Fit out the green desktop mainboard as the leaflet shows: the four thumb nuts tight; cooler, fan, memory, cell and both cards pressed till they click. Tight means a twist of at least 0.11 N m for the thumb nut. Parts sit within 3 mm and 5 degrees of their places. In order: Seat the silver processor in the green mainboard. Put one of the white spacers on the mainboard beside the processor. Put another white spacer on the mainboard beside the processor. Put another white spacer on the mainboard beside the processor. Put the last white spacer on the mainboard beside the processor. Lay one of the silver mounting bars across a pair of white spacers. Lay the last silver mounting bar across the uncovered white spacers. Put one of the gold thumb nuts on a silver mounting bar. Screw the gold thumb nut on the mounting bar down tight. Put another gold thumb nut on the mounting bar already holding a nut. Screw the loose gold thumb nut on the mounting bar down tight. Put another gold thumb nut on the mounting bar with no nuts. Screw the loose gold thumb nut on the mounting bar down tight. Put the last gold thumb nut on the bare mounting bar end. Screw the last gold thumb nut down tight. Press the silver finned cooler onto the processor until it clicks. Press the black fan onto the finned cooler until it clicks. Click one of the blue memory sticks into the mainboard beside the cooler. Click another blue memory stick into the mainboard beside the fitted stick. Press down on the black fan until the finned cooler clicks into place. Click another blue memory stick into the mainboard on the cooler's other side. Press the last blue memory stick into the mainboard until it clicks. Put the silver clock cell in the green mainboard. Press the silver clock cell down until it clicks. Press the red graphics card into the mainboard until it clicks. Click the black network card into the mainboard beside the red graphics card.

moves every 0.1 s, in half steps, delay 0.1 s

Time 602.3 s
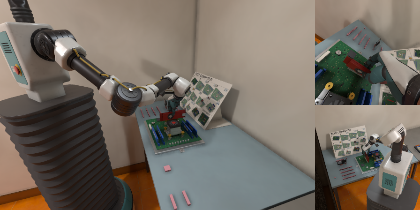C524 R519603443500600500476500597009t516535624i524559625m507559625r490543556l478542551e468547368

R499506498
R497506499
R498506501m499490496
R498508501
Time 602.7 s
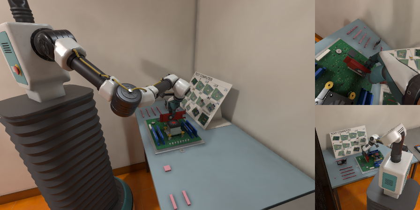C524 R519605443501600501475500597009t516535624i524559625m507558625r490543556l478542551e468548368

R498510501
R498512501
R498496501
hold
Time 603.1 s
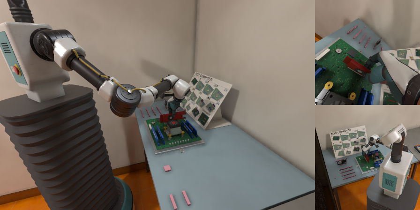C524 R519606443502600501475499597009t516535624i524558625m507558625r490543556l478542551e467549369

hold
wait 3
R498500501
R498504501
R498508501
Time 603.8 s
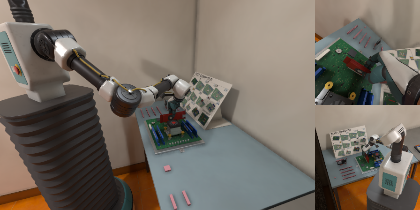C524 R519606443501600501475500597009t516535624i524559625m507559625r490543556l478542551e467549368

R498510501
R498514501498498501500
R498516501
R498518501
